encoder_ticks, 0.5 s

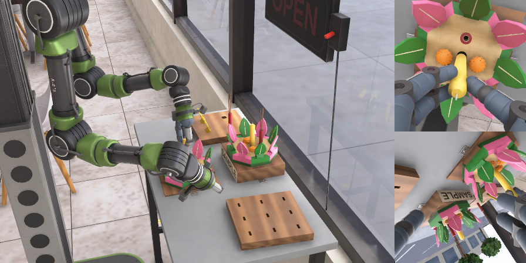R joints 40 -12 111 35 -76 -154, 419 -294 164, 26 74 -62, -68 59 42, 78, tips 0 -48 146, 12 47 147, -12 47 147. L joints -32 1 104 28 -81 131, 417 -42 144, -1 5 -100, 13 -99 -5, 7, tips 0 13 145, 12 -11 147, -12 -11 146. Torso joints 767. Base. Camera 159 -1406 986, 19 85 -50, 97 -24 -4
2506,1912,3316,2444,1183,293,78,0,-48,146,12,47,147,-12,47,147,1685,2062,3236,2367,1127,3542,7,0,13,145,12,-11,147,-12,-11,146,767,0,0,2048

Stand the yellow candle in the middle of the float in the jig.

2505,1912,3316,2444,1183,293,79,0,-49,146,12,48,147,-12,48,147,1683,2051,3221,2364,1160,3526,0,0,3,141,12,-2,143,-12,-3,144,767,0,0,2048
